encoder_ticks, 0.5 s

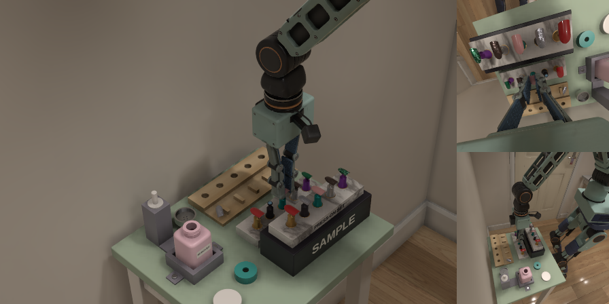R joints -30 45 -6 96 6 39 4, 503 226 75, -1 0 -100, -28 96 0, 13. Torso joints 401. Base. Camera -366 782 990, 69 -36 -63, -49 -87 -4
1712,2562,1984,3141,2122,2496,2095,13,401,0,0,2048

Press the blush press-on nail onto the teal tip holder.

1713,2571,1985,3140,2122,2488,2095,7,401,0,0,2048
